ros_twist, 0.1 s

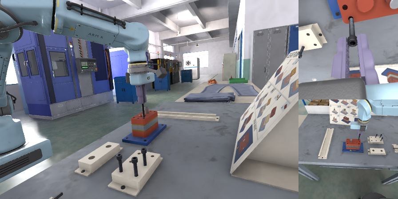R 274 -520 145, 1 0 -100, 100 0 1, 11. Camera -171 -785 237, 87 46 -18, 45 -89 -8

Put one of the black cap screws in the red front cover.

twist: {linear: {x: 0.003, y: 0.004, z: -0.033}, angular: {x: 0.01, y: 0.09, z: 0.01}}
gripper: {position: 0.000}
